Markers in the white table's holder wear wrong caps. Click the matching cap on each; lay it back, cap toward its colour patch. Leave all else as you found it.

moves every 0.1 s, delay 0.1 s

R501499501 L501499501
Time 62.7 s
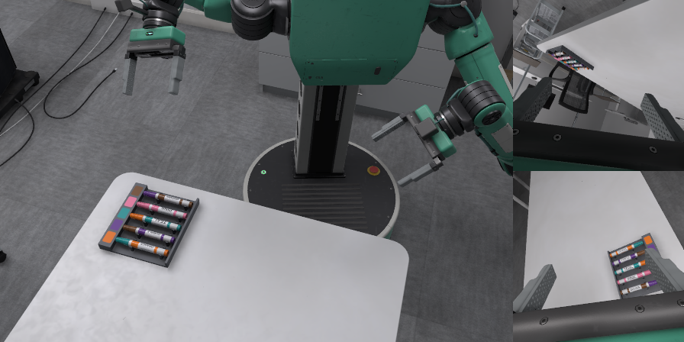C548 R448675456489559420413533537110e409660580 L572708442421559482535520409110e670744484

B500496500
B500485500
B500471500
B500458500
B500449500
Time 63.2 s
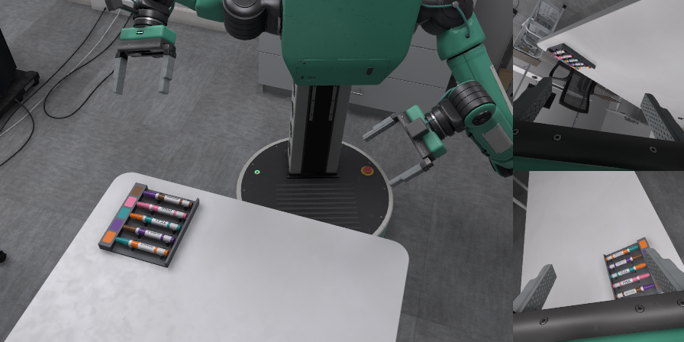C548 R440674456489559420413533537110e403660580 L565708442421559483535520409110e664744484

B500442500
B500440500
B500441501
B500447501
B500455500
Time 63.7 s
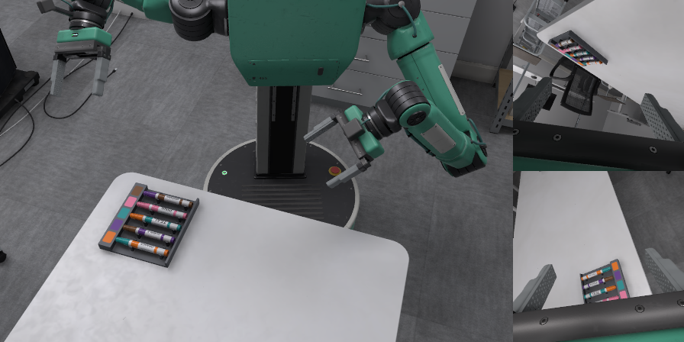C548 R408675455489560420413533537110e372660579 L532708441422560482535520409110e634744483

B500467499
B500481500
hold
hold
hold
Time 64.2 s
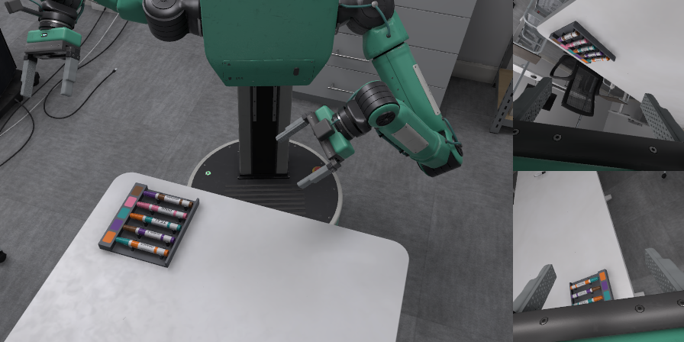C548 R396675455489559420413533537110e357660578 L521708441422559482535520409110e619744483

hold
hold
hold
hold
hold
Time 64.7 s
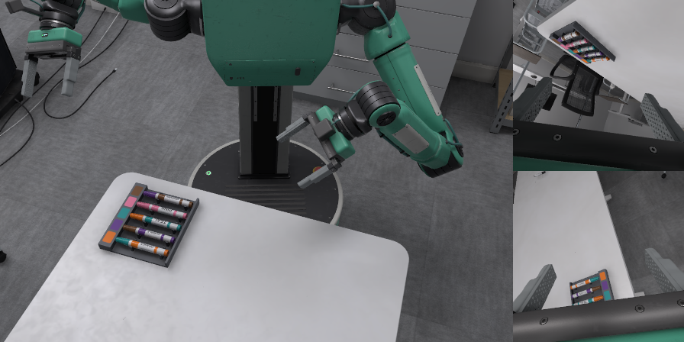C548 R396675455489559420413533537110e357660578 L521708441422559482535520409110e618743482

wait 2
R501498501 L501498501
R501494501e499495499 L501495501e500495500
R501488501e500489499 L501489501e500489500
R501482502e500483499 L501483501e500483500
R501477502e499481498 L501477501e499480499
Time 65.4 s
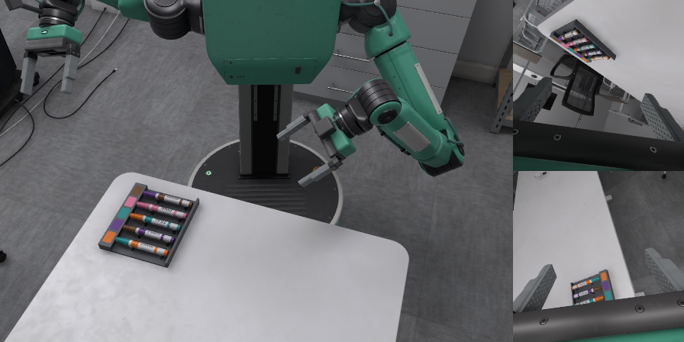C548 R396672455489559420413533537110e357658578 L521706441421559482535520409110e619741482

R501473501e498479497 L501473501e499476497
R501474501e499479497 L501474501e499476497
R501477501e499479498 L501478501e500478499
R501479501e499480498 L501479501e500480500
R501479501e499480498 L501479501e500480500
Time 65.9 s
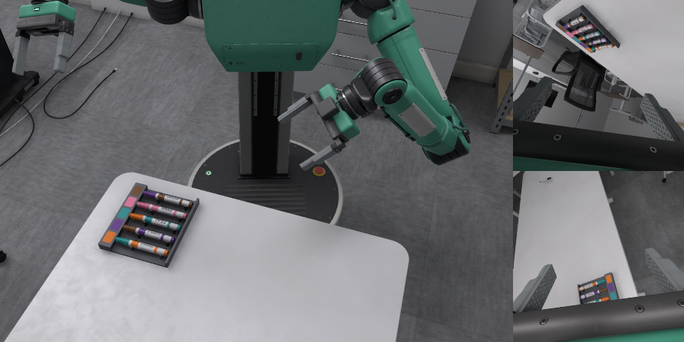C548 R396660455489560420413533537110e357646578 L521693441421559482535520409110e618729481

R501480501e500480499 L501480501e500481501
R501479501e500480499 L501480501e500481501
R501478501e499480498 L501479501e500480500
R501479501e499480498 L501479501e500480500
R502480502e500480499 L501480501e500481501
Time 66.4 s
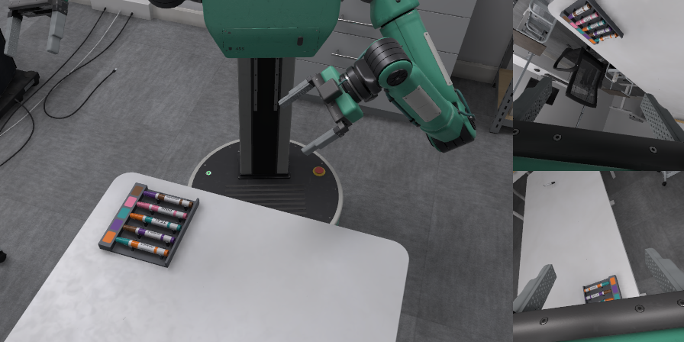C548 R396648455489559420413533537110e357635578 L521682441421559482535520409110e618718481

R502479502e500480499 L501480501e500480501
R501478501e499479499 L501479501e500479500
R501478501e499479498 L501478501e500479500
R501480501e500479499 L501480501e500480501
R501484501e500479500 L501484501e500483504
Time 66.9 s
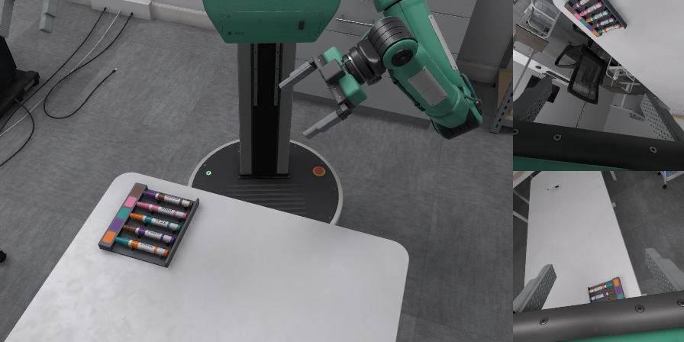C548 R396637455489559420413533537110e357624578 L521671441421559482535520409110e618707481

R501489502e500485500 L501490502e500489504
Re500494500
L501499501
hold
hold
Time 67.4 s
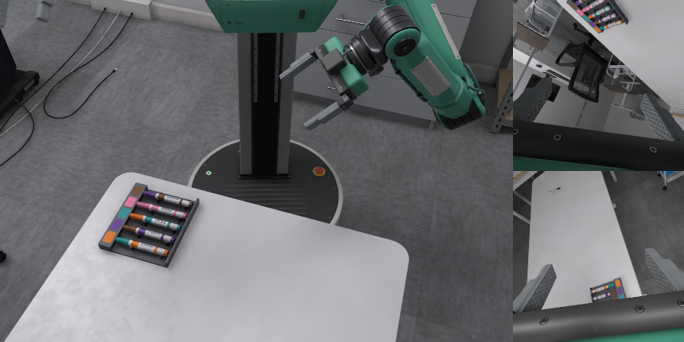C548 R396633455489559420413533537110e357618578 L521667441422559482535520409110e619702483

hold
Le505495499
Le519483498
Le531471498
Le534466499
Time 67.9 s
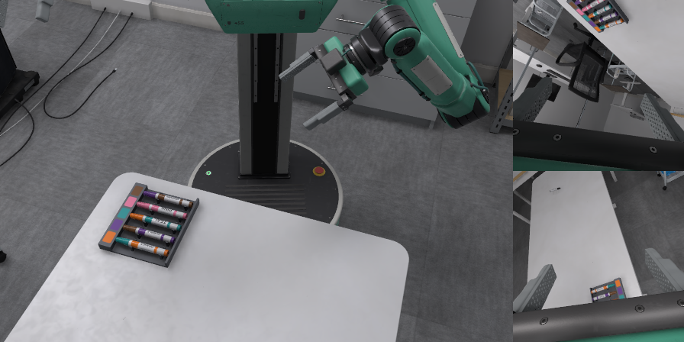C548 R396633455489559420413533537110e357618578 L520666441422559482535520409110e622699482

R501499501 Le532464499
L501499502e529463499
Le525463499
Le522463500
Le519464500
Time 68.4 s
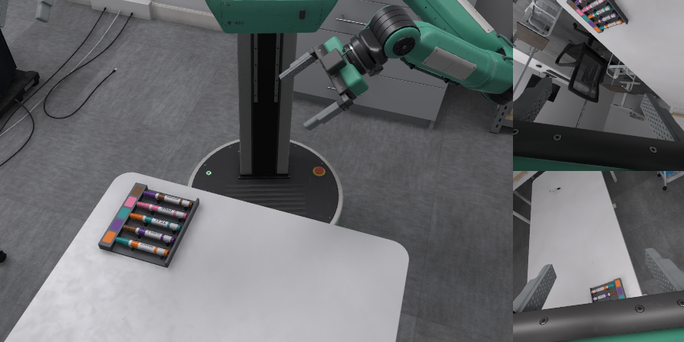C548 R396633455489559420413533537110e357618578 L521666441422559482536520409110e639679482

L502500501e517465501
Le515464501
Le511464500
L501499502e511465501
L501499502500501500500e508467501
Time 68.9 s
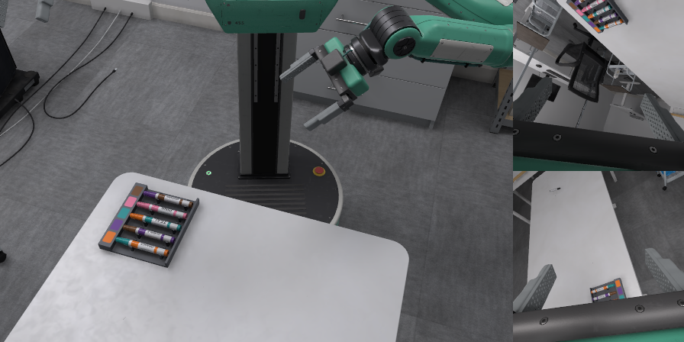C548 R396633455489559420413533537110e357618578 L521667441422559482536520409110e648660482

Le506468501
Le503466500
Le504467501
Re499502498 Le502468501
Le500468501
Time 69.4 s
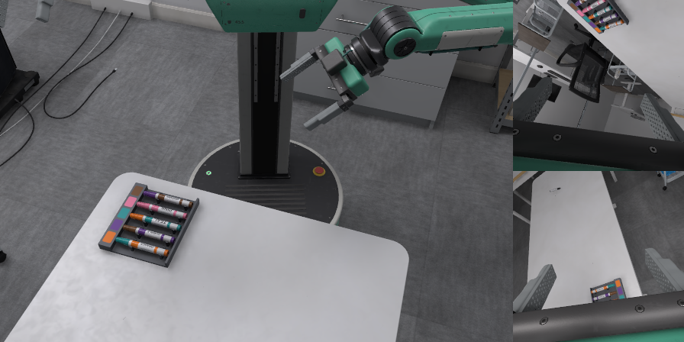C548 R396633455489559420413533537110e357617578 L521666441421559482535519408110e651641483

Le499469501
Le497469501
Le495467501
L501500502e495469502
Le494470502
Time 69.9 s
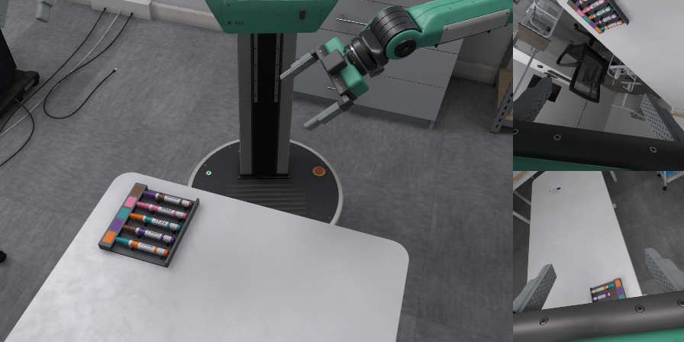C548 R396633455489559420413533537110e357618578 L521666441421559482535519408110e650624484

Le493470502
Le491471501
L501499501e491473502
L501499501501500500500e490474502
R501499501500500500460 L501499501501500500460e490477501
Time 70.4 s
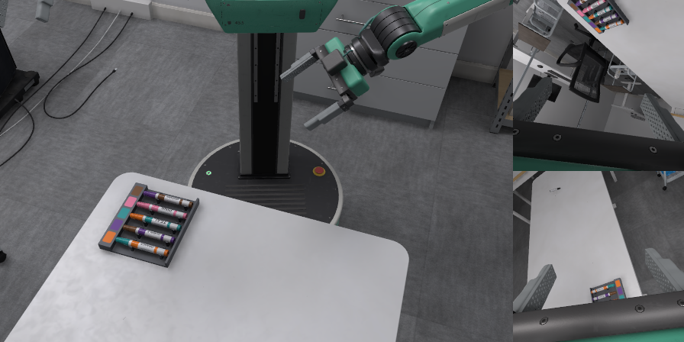C548 R396633455489559420413533537110e357618578 L521666441421559482535519408110e646608485

R505507501501496501460 L500500501500499500460e492483500
R513519500504491504460 L499503501501497501460e494490499
R521535499507484506460 L497508502503493503460e488484497
R529550498509477508460 L493513502506489504466e473469493
R532557497509473509470 L490519504508485506500e451452488
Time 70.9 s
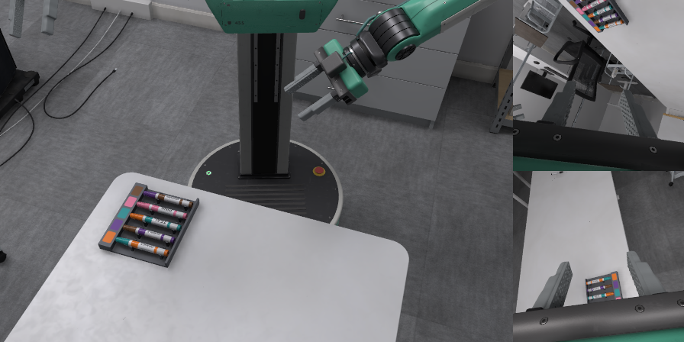C548 R401642454496564423407527526057e356618576 L520668441421558480540523411045e641598485

R532558497508472508500 L488523504510480508500e441456483
R532558498507472507500 L487524503511478508500e449480477
R534558500505472507500 L488527500510476508500e460503471
R536558500504472507500 L488528501511476509500e469519468
R535557499503472506500 L488528502511476509500e478533467
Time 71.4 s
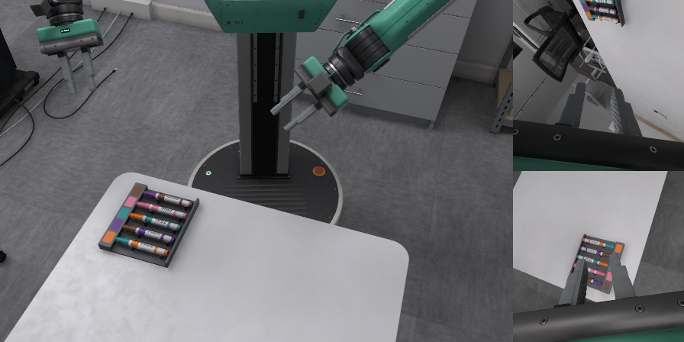C548 R418674452522575437403511478027e351622561 L513681442424552461563544436032e616584474

R533557498502472504500 L487527501511476509500e479538467
R532556498501473503500 L486526501511477509500e474538469
R532556499500473502500 L485526502511477509500e472540471
R532556499499473502500 L485527502511476509500e480551473
R532556499498473501500 L486526501511476509500e487564478
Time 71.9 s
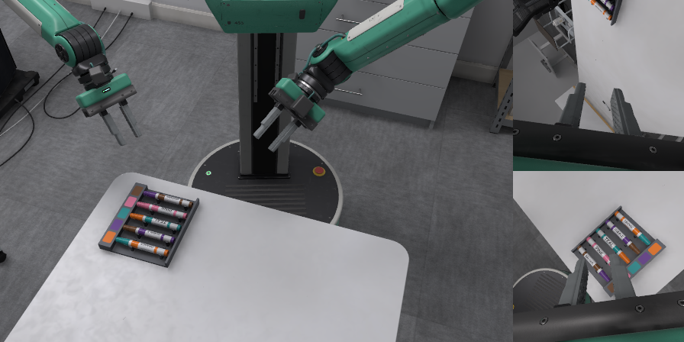C548 R436707451544579458426505433027e348638537 L505697442437551441573565479032e603603457

R533556498497473500500 L487526500511476509500e485562482
R530552498497476499500 L487526499511477509500e479551486
R525545499496479499500 L486526499511477509500e474547490
R517530500497486499500 L486526500511477509500e474545492
R509512501498494499500 L487526500511477509500e477543496
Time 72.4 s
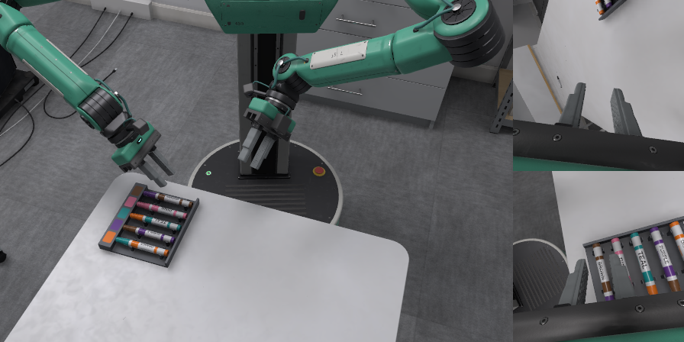C548 R453736449560577478465501406027e354661519 L497712441458557429559576526032e592633448

R503502501499498500500 L488525499510477509500
L489523499509479508500
L491519499508483507500
L493514500506487505500
L496508500504492503500
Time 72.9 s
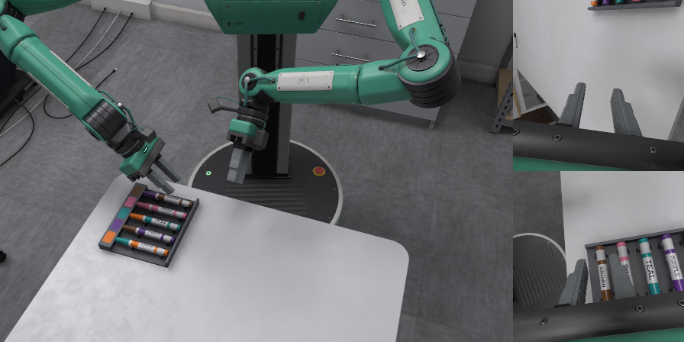C548 R455740449561577481471500404027e355664517 L491726440478565427530575558032e582654447

L498504501502496502500
hold
hold
hold
hold
hold
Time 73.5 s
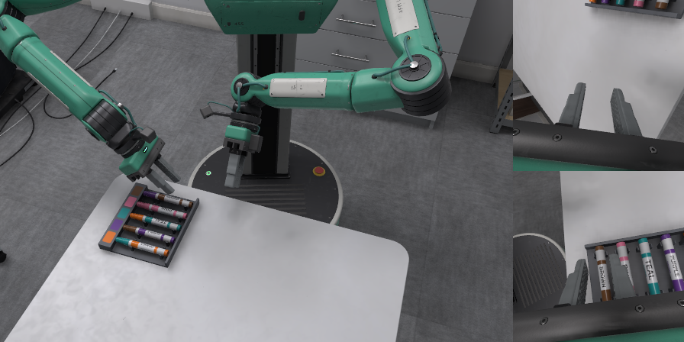C548 R455740449561577481470500404027e355664517 L489728440482567428523574564032e580659448

R501498502 L502498501
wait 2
R502500501
R505504499
R508509498
R506515498
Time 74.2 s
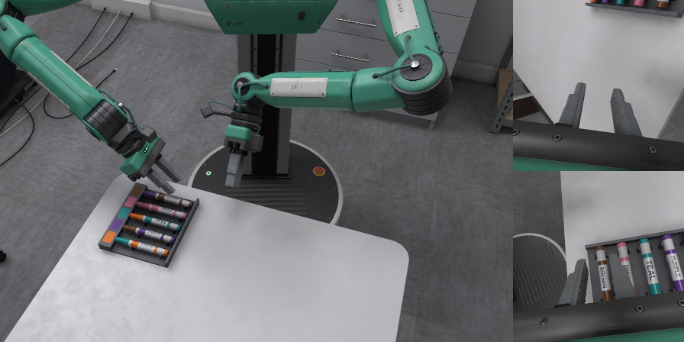C548 R455740449561577481470500404027e355665516 L490728440482567428523574563032e580658448

R503519500
R501522501
R501521501
R500518501
R500513501
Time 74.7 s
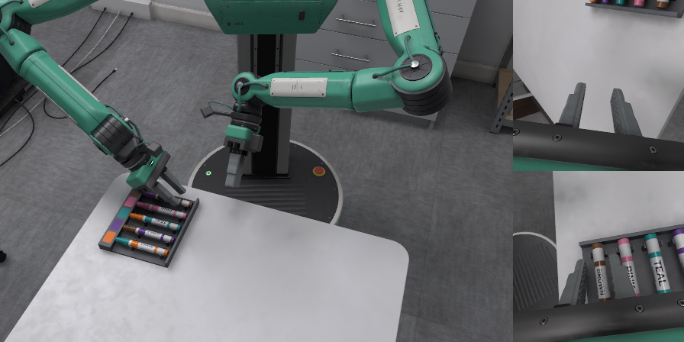C548 R457751449561577481471500404027e358671514 L490728440482567428523574563032e580658448

R501507501
R501501501500500500473
hold
hold
hold
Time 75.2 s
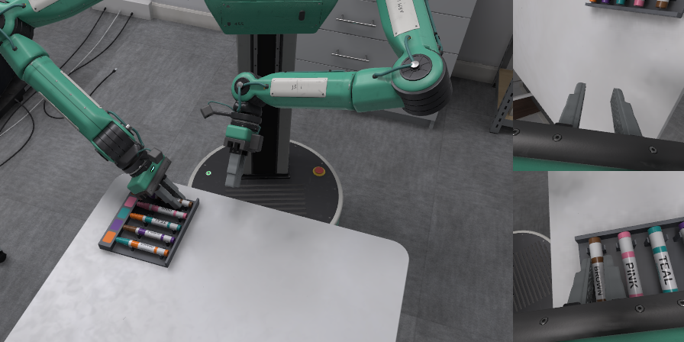C548 R457755449562577481471500404013e358673514 L490728440482567428523574563032e580658448

R501498501
R501494501
R501488501
R502483500
R506481497502501500500
R516485489507506500500
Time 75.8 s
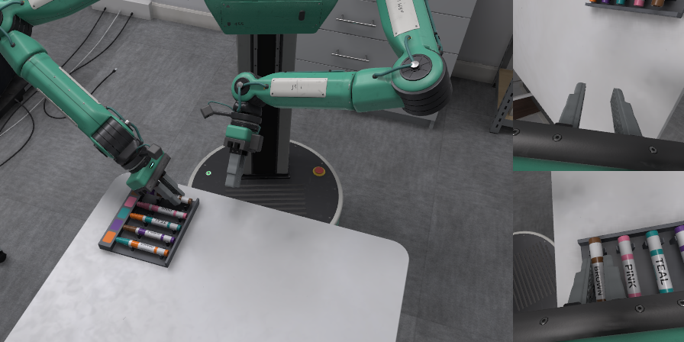C548 R457751449561577481470500404013e358671514 L490728440482567428523574563032e580658448

R527491480512512500500e517516472 L501499501
R538494471518517500500e527523459
R545494466521520500500e535526452
R549493464522521500500
R549492463522522500500 L501499500
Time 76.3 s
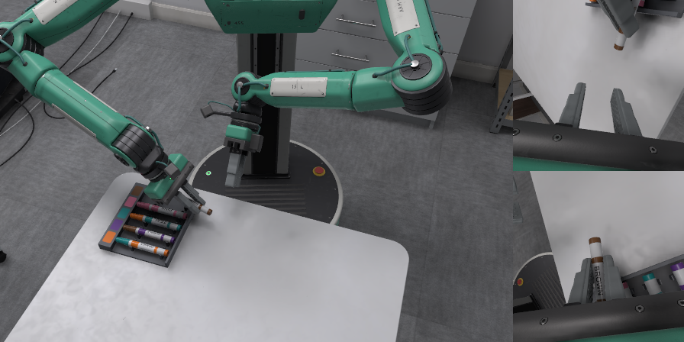C548 R473746436558581488449524417013e368680498 L490728440482567428523574563032e580658448

R549492464522522499500 L500498496
R548493465522521499500 L501498491499499499500
R544494467521520500500 L501498486499498498500
R539494471519519500500 L501498484499498498500e497494499
R526495481513514500500 L501498486499498499500e498494499
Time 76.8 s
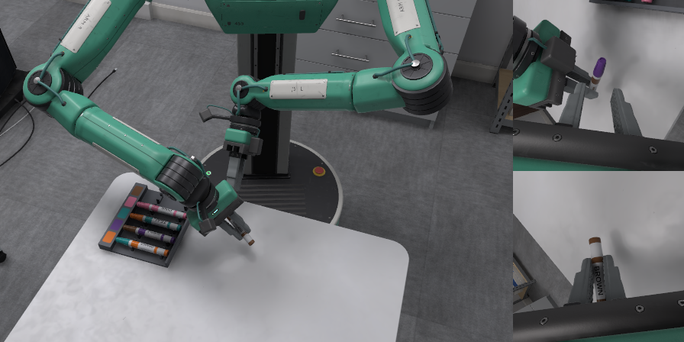C548 R499742417556583500424551459013e394689474 L490728436484567428523574563032e580657448

R513497491507507500500 L501498490500498499500
R505498497503503499500 L500498495500499499500
hold
L501499500
hold
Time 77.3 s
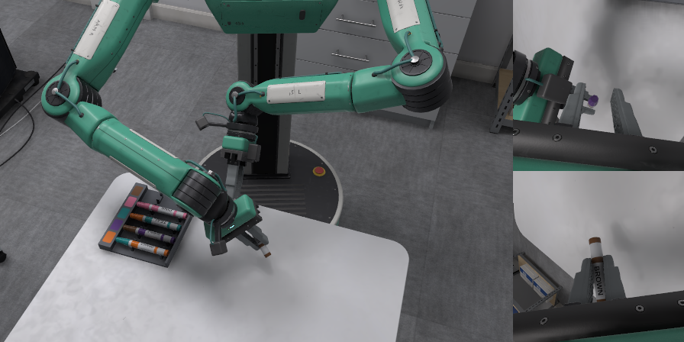C548 R506741411557582504420556478013e403689469 L490727431487567427523574563032e579655447

R501499501
hold
L501500501
L502501499
L504502495
L508505490
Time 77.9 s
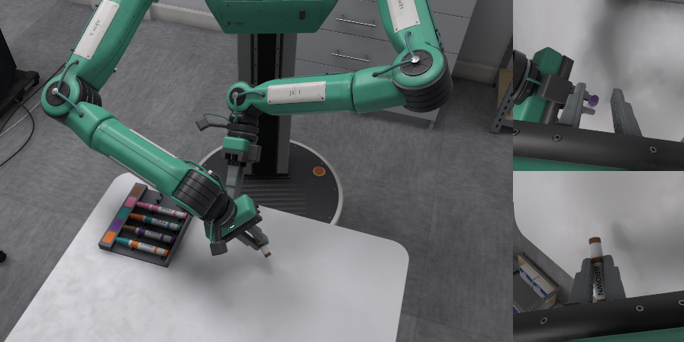C548 R506741411557582504420556478013e403689469 L490728431487567427523574563032e580655447

L511508486
L510508487
L509506489
L506503493
L503501498
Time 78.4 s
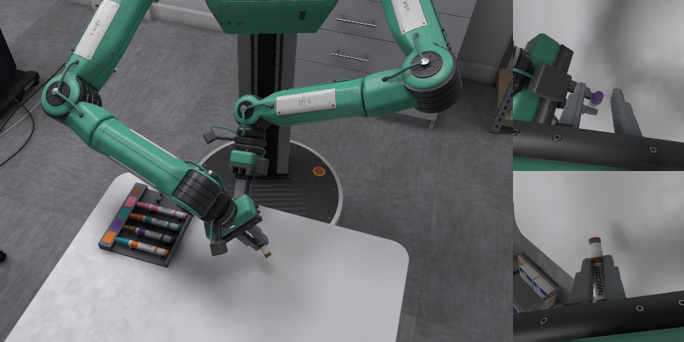C548 R506741411557582504420556478013e403689469 L495731424487567427523574563032e585656448

hold
hold
L500499501500500500468
hold
hold
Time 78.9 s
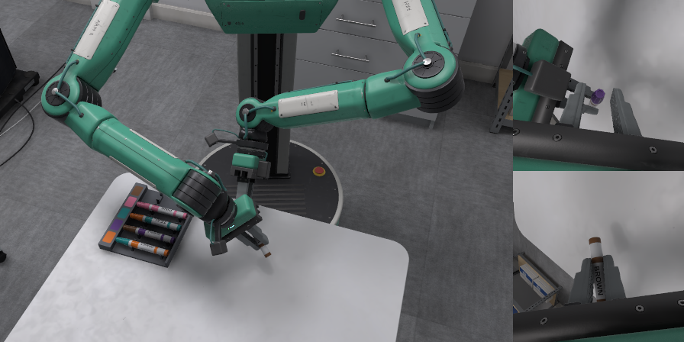C548 R506741411557582504420556478013e403689469 L495732423487567427523574563021e585656448

hold
hold
L499497504
L497495506
L494493510
L491491514e491495498
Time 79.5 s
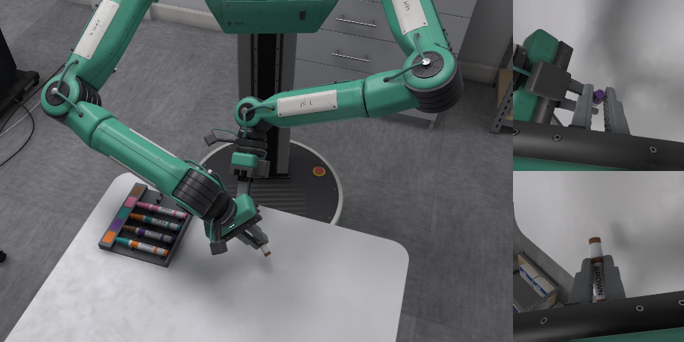C548 R506741412557582505420556478013e403689469 L495731423488567427523574564014e585656448

L491490515e490495498
L493492512
L495494510
L496495507
hold
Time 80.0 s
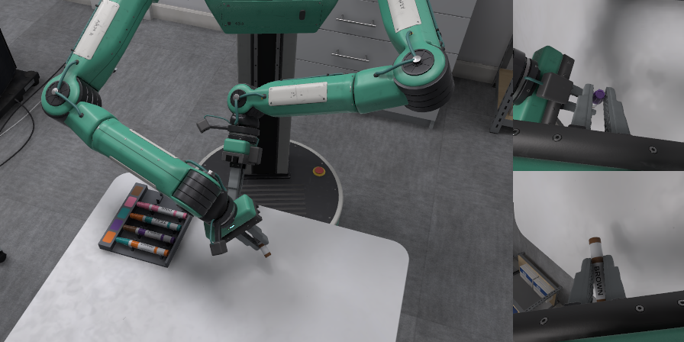C548 R506741411557582504420556478013e403689469 L490728430487567427523574563014e580655447

hold
L501499501
hold
R500499502 L501499502
R495500505497497501500 L502500507500500502500
R488501510493493501500 L503501513501500504500
R476502520487488500500 L504505518504497508500
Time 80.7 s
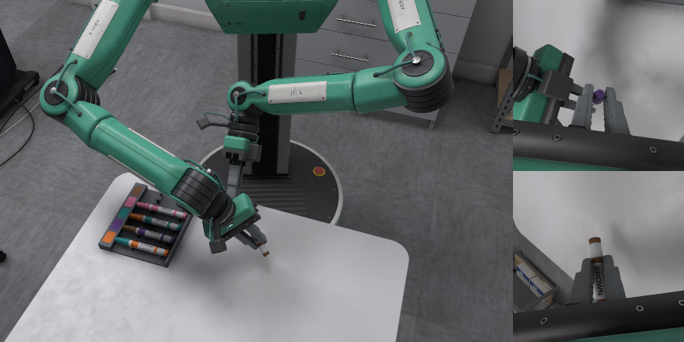C548 R505742412556583503421555473013e402689469 L490727432486567427522574564014e580656447

R465503530481483500500 L504509520507492514500
R456504536478480500500 L503512513510487518500
R453505538478479501500 L501514504511483520500e518530511
R453506538478478501500 L501516499512480521500e517530512
R454506538478478500500 L501517498512480522500e518531514
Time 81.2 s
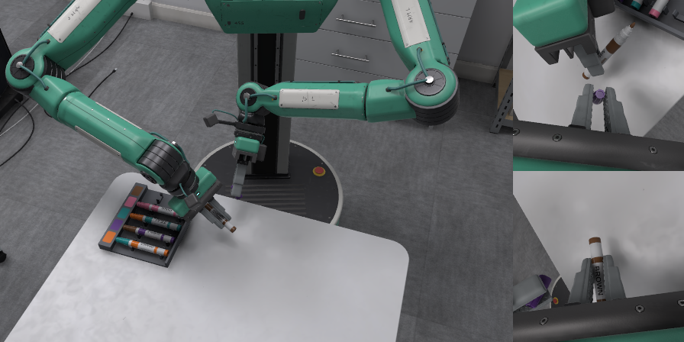C548 R483744429556582491437536432013e380686486 L491734438480573434485564575014e588668451

R453506538478479500500 L502516497511480522500
R455505537478479501500e465471545 L502515498511481521500
R464508530482483501500e475474534 L501516499511481521500
R474511522487487500500 L502517498512481521500
R486515513493493500500 L502518497511481521500
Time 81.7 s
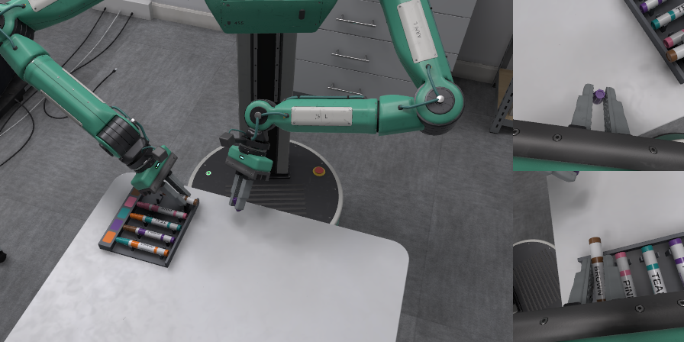C548 R459749447561577482466504406013e360672510 L492743436473577442437531571014e597685460

R495515504 L503518498510482520500
R500511501500499501500 L502519499508486515500
R501506501500499501514 L501517500505491510500e505515513
L501515501503496505500
L501511501501499502500
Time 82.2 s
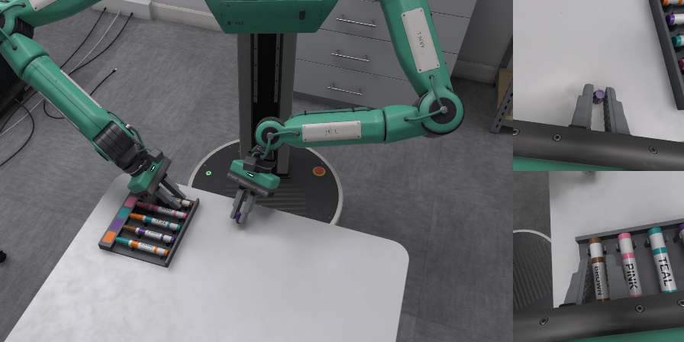C548 R457755449561577482471500404027e358672513 L492754435466577445416501554014e603699471

L501506501
R501498501 L501503501
R500492500
R500484499
R500481497
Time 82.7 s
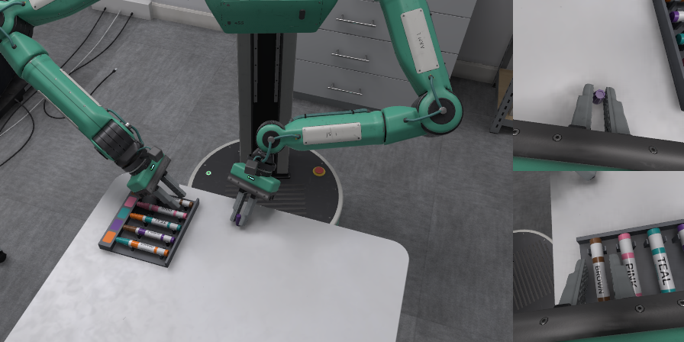C548 R456753449561577482471500404027e358672514 L492755435465576445415500553014e603700473

R499482492
R493489477
R488496462
R487499455
R487499456
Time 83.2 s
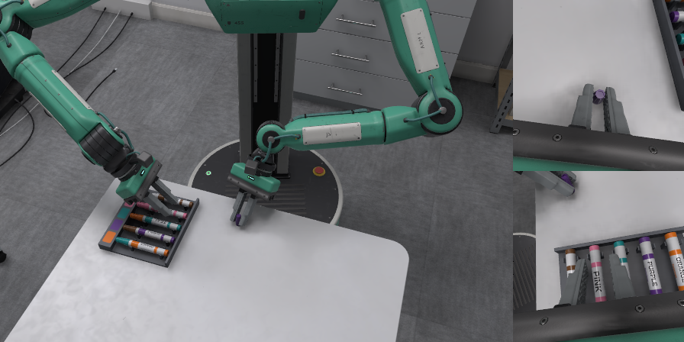C548 R453747436561577482471500404027e359671511 L492755435465576445415500553014e603700473

R490499466
R494499478
R497499490
hold
hold
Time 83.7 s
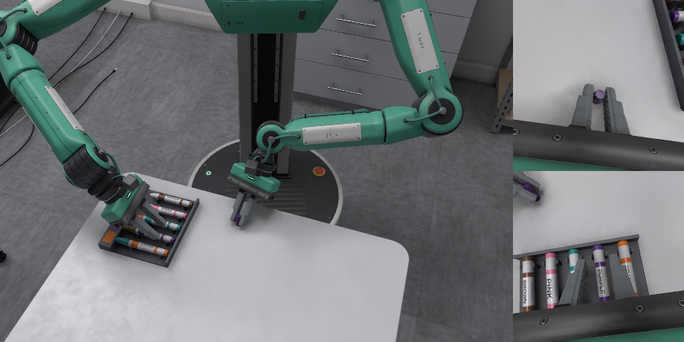C548 R449747423561577482471501404027e363674504 L492755435465576445415500553014e603700473

hold
R501504501 L501501501
R501509501 L501499501
R501515501
R501517502
R501512502
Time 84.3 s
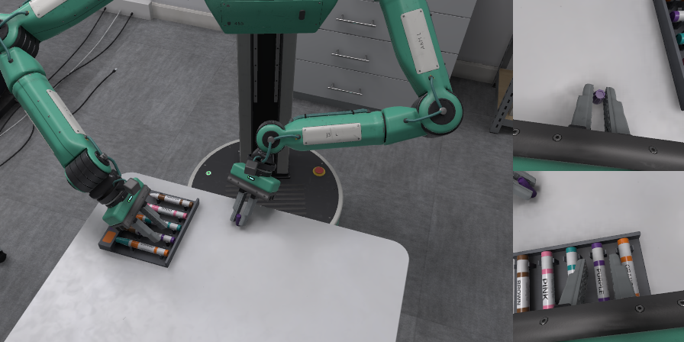C548 R449751423561577482471500404027e363676504 L492755435465576446415500553014e603700473

R501506501499500500473 L501499501500500500518
hold
R501500501
hold
R501499501 L500498501
